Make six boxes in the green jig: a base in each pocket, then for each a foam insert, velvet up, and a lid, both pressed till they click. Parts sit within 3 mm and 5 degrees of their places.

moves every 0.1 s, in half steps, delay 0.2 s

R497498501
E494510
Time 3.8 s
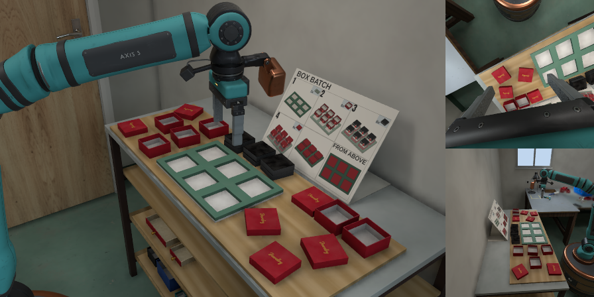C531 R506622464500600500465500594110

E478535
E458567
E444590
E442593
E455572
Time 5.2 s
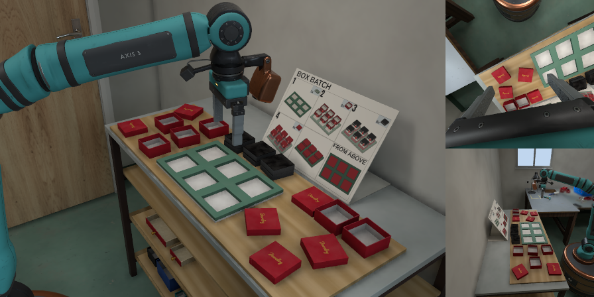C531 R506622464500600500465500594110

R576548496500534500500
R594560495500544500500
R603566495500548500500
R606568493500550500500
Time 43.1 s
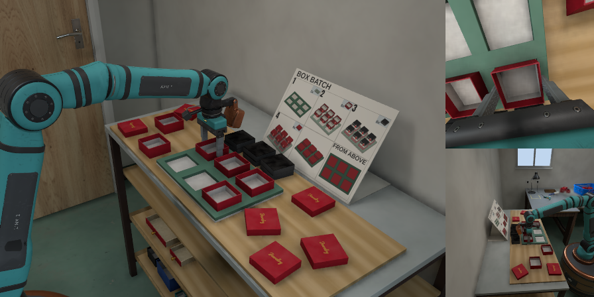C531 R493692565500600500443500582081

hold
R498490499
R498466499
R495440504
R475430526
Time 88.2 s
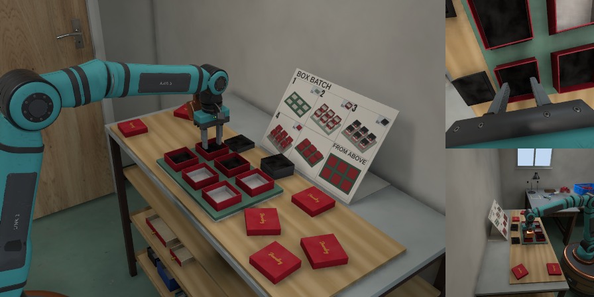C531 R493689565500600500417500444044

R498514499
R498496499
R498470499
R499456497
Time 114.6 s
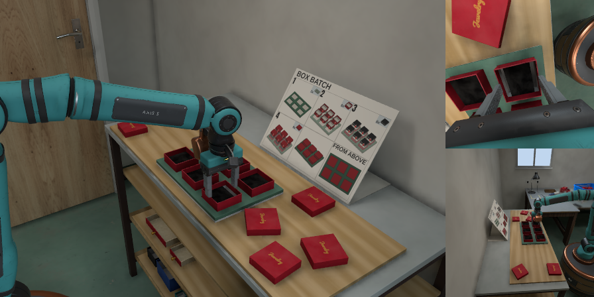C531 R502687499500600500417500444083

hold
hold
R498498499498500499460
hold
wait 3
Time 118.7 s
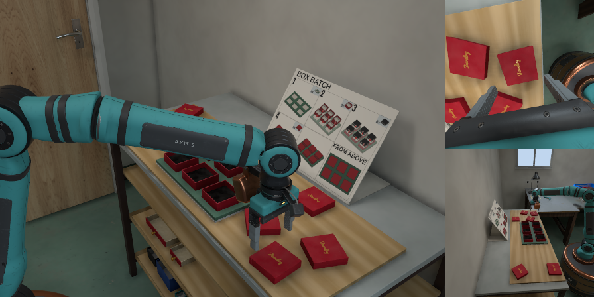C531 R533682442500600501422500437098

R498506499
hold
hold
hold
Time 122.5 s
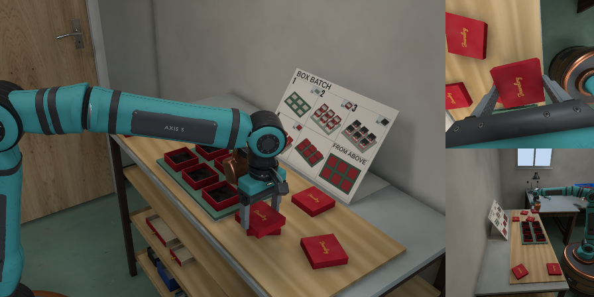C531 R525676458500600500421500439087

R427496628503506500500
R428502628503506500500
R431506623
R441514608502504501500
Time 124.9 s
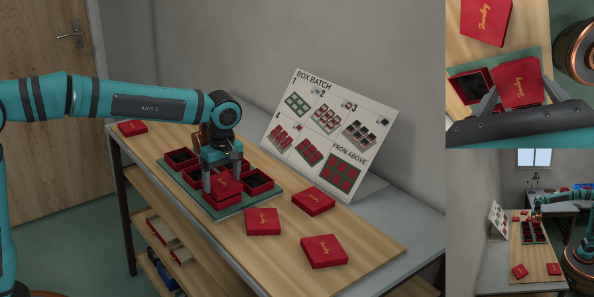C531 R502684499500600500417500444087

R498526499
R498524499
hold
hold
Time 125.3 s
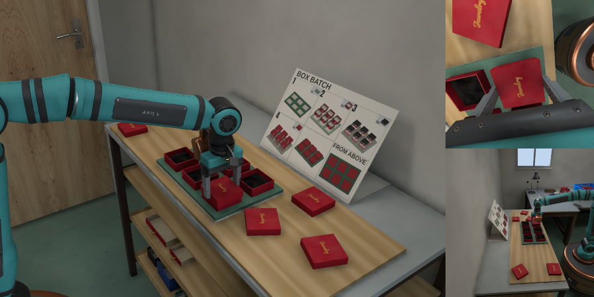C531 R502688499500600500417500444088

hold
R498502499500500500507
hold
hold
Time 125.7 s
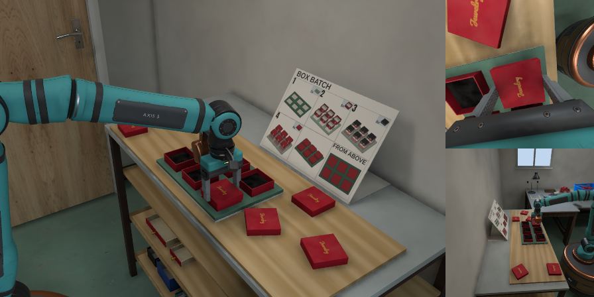C531 R502690499500600500417500444088

hold
R497492501
R498478499
R498462499
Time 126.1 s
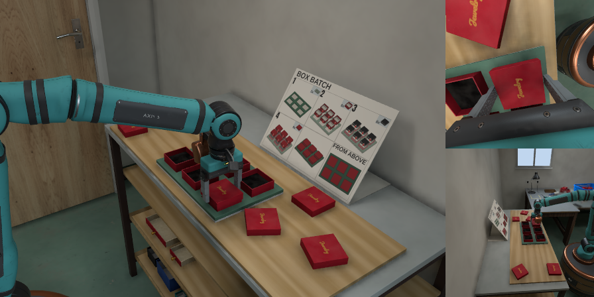C531 R502690499500600500417500444095

R498464499
R498476499
hold
hold
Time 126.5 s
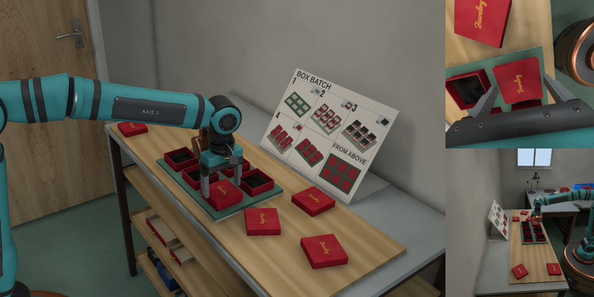C531 R502686499500600500417500444095

hold
R498496499500500500463
hold
hold
hold
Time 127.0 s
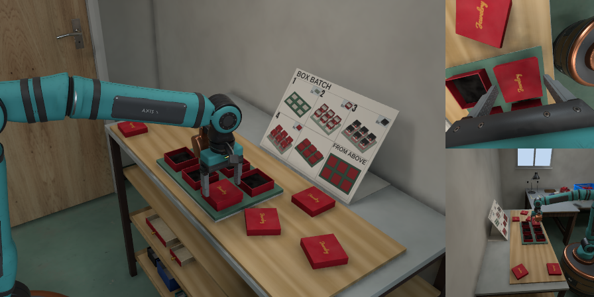C531 R502685499500600500417500444093

hold
R498504499
R497510501498500499500
R497516501
R497518501
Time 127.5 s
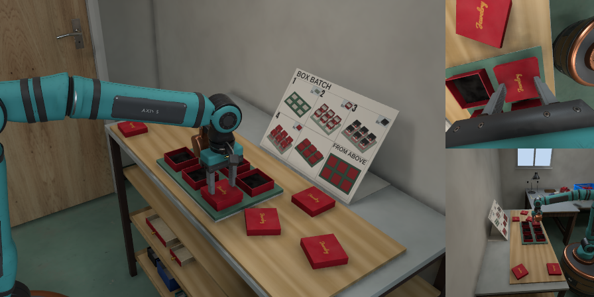C531 R502685499500600500417500444058

R498514499
R498510499
R498496499
R498482499
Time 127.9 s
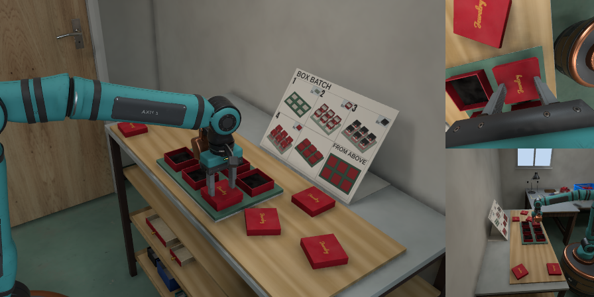C531 R502687499501600500417500444058

R498480499
hold
hold
hold
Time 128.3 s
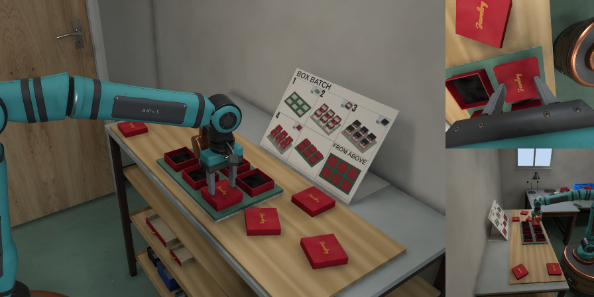C531 R502685499500600500417500444058

hold
R512482489500510500540
R529468476500520500500
R551462457501534498500
R568470441500540500500
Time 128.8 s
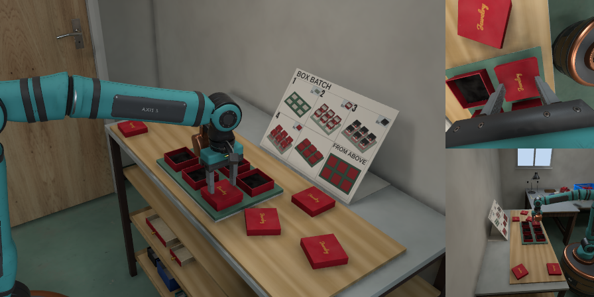C531 R503684498500600500416500445073

R578480431500544500500
R584490427500546500500
R584498427500546500500
R581506430501546498500
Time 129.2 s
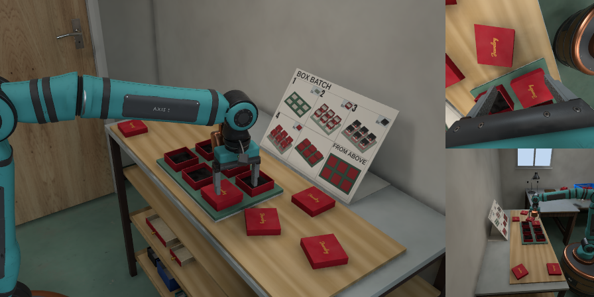C531 R514679489500600500406500465098

R569514442501540498500
R552522455500532498500
R530524474498520500500
R513522487498510500500
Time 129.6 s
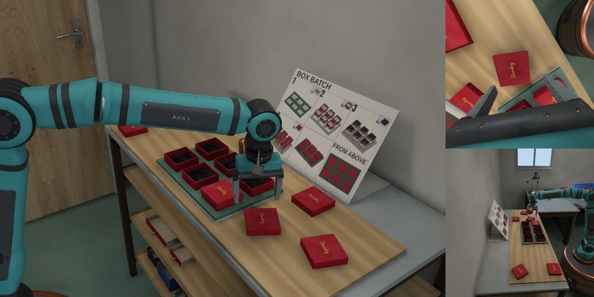C531 R526681479500600501401500489098

R502514496
hold
hold
hold
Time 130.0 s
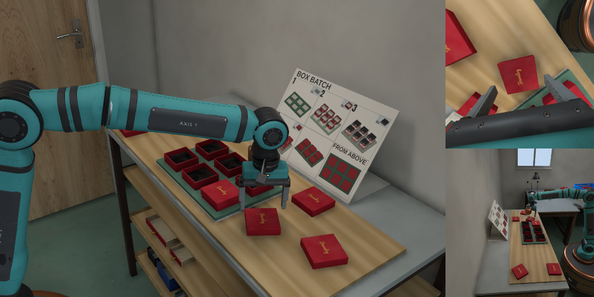C531 R529684476500600500400500495098

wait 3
R498496502
hold
hold
R498516502
R498536502
R498552502
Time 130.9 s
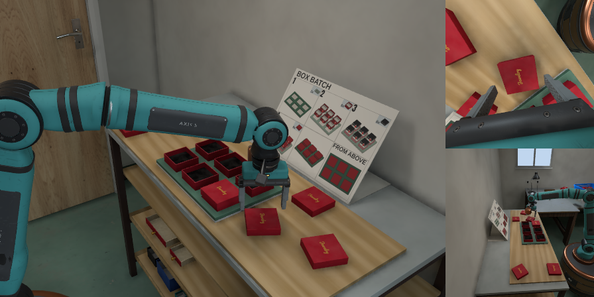C531 R529684476500600500400500495098

R498556500
R498548500
R498536500
hold
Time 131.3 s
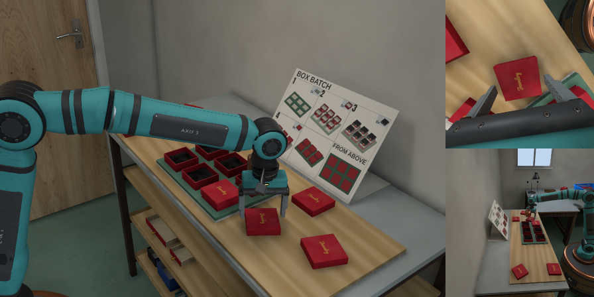C531 R529692477500600500400500495098

hold
R498500500
hold
hold
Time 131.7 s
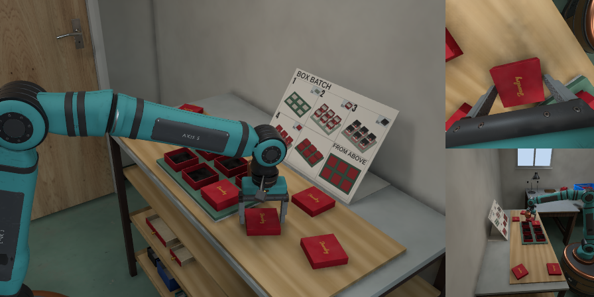C531 R529696477500600500400500495098

R498498500500500500488
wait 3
R498480500
R498452500
R492420508500498500500
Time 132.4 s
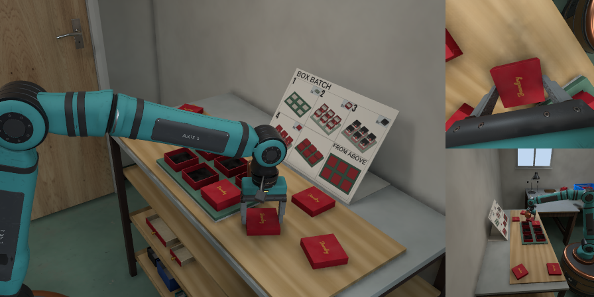C531 R529696477500600500400500495087

R481400519500492500500
R462402540500484500500
R438424564500476500500
R419448584500472500500
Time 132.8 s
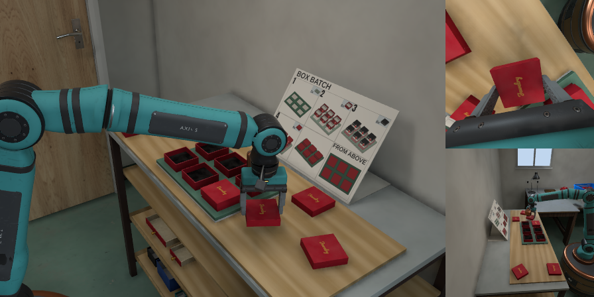C531 R529687477500600500400500494087

R408468596500468500500
R405478598500468500500
R404486599500468500500
R403490599502468500500
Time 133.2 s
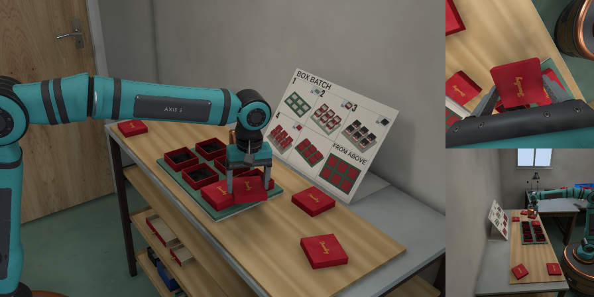C531 R518677489500600500402500480087

R403496600502468501500
R401500601502468501500
R403506601502468501500
R412512592502470501500
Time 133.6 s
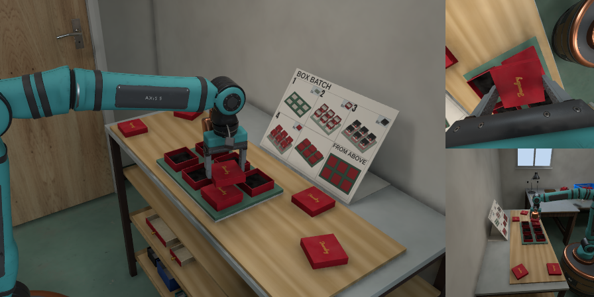C531 R503675505500600500407500463087

R428516576502474501500
R450522552500482500500
R472522527500490500500
R486518510
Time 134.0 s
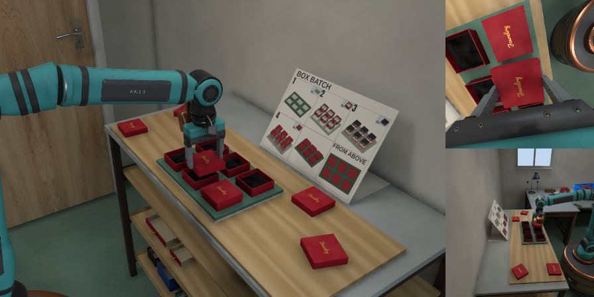C531 R488677520501600500415500447087

R494510501502498501500
hold
hold
hold
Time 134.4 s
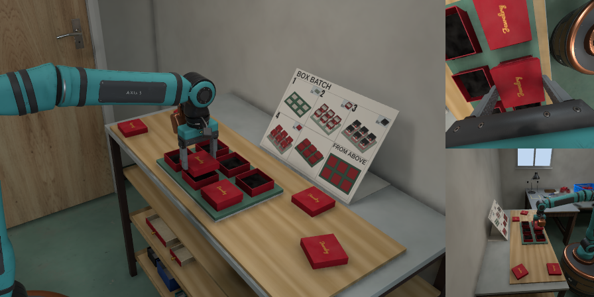C531 R485680524501600500417500444087

hold
hold
R499498497
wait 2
R501512498
R501526498
R501532498
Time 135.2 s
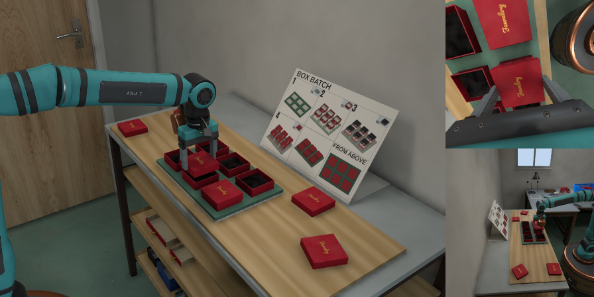C531 R485680524500600500418500443087

R501528498
R499524497
R499524497
R498526499
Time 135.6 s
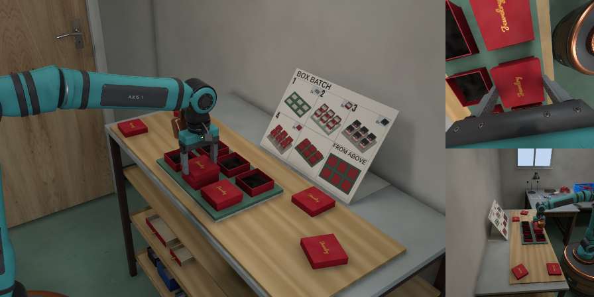C531 R485685524500600500417500443087

R498526499
R498516499
hold
hold
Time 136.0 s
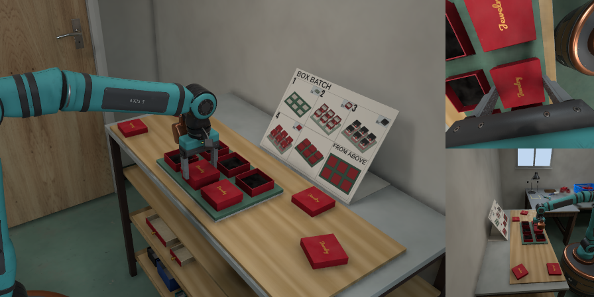C531 R485689524500600500417500444087

hold
R498500499500500500508
hold
hold
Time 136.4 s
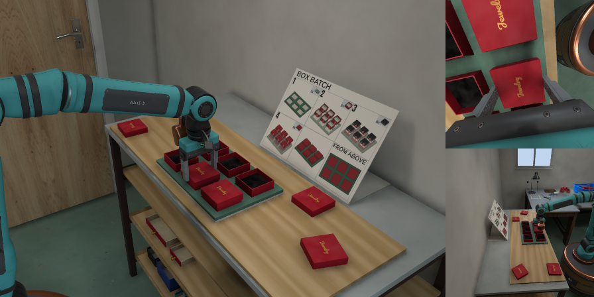C531 R485690524500600500418500443088

hold
R499486497
R499468497
R499460497
hold
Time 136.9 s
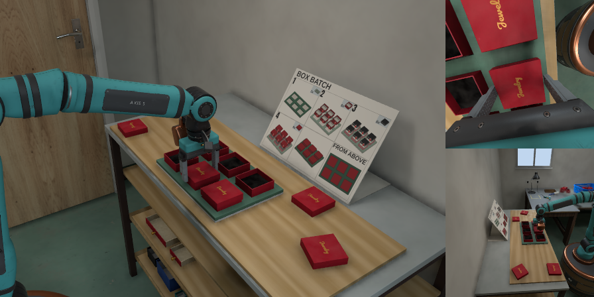C531 R485690524500600500418500443096

R498484499
hold
hold
hold
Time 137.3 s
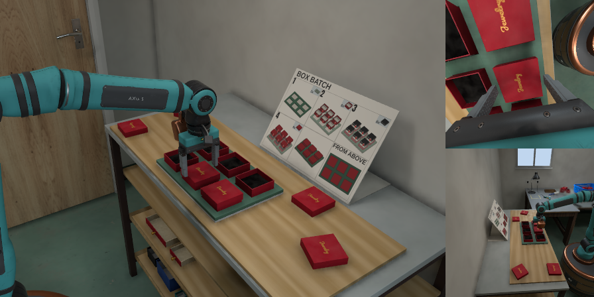C531 R485686523500600500418500443096

R499498497500500500463
hold
hold
hold
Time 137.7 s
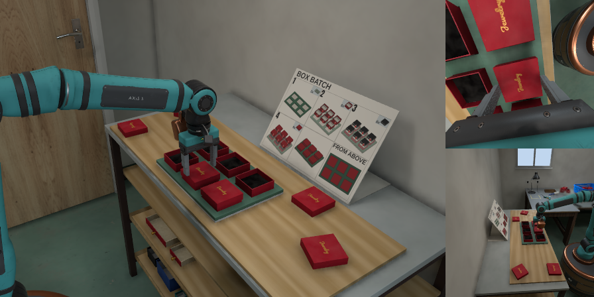C531 R485685523500600500418500443072

R498500499
R498504499
R498512499
R498518499
R498516499
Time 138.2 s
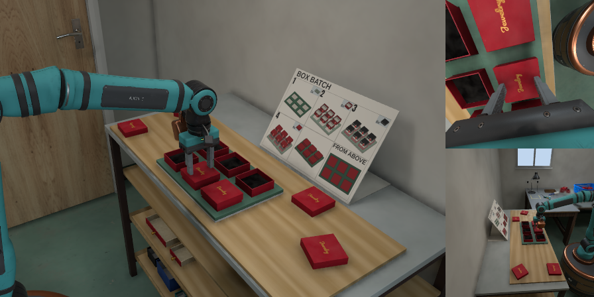C531 R486686523500600500418500443059

R498514499
R498504499
R498490499
R498482499
R498482499
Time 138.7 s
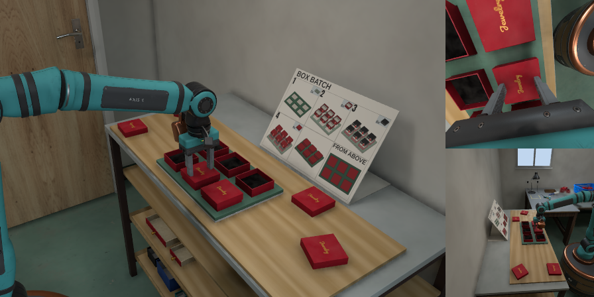C531 R486687523500600500417500443059

hold
hold
R498496499
hold
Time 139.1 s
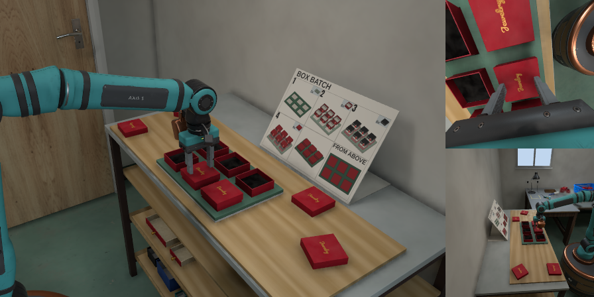C531 R485685523500600500418500443059

R498498499
R498506499
R498514499
R498524499
R498526499
R498520499
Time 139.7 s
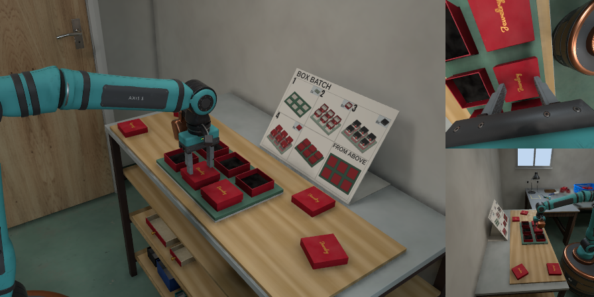C531 R485686524500600500417500443059

R498516499
R498500499
R498484499
R498480499
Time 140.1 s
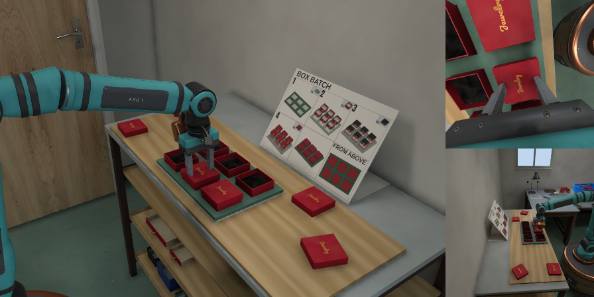C531 R485687524500600500417500443059

hold
hold
hold
hold
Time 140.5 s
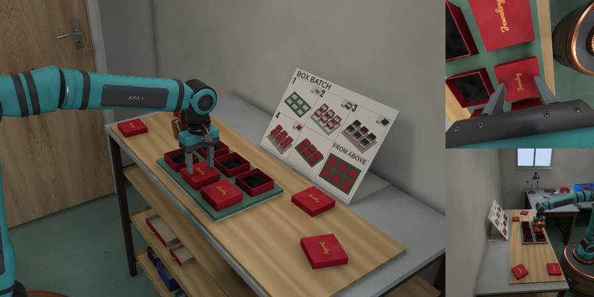C531 R485685524500600500417500443059

R519486479500502500540
R544476457500506500500
R573472429500510500500
R592476413500514500500
R602482402500514500500
